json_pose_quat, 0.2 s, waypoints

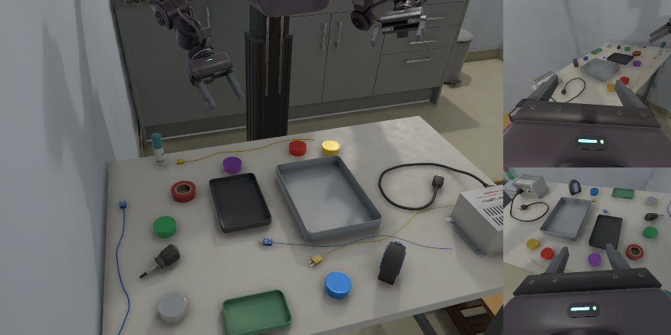R 447 -364 184, 80 19 -58, 23 -97 0, 72. L 443 139 266, 69 -69 -22, -72 -62 -29, 110. Base. Camera 1319 -636 686, -73 28 -62, 37 93 -1
{"right": {"position": [0.447, -0.364, 0.184], "rotation": [0.054, -0.882, -0.100, -0.458], "gripper": 0.072}, "left": {"position": [0.443, 0.139, 0.266], "rotation": [0.150, 0.666, -0.408, 0.606], "gripper": 0.110}, "base": [0.000, 0.000, 0.000]}

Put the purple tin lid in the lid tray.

{"right": {"position": [0.466, -0.369, 0.098], "rotation": [0.025, -0.888, -0.050, -0.457]}, "left": {"rotation": [0.150, 0.666, -0.408, 0.607]}}
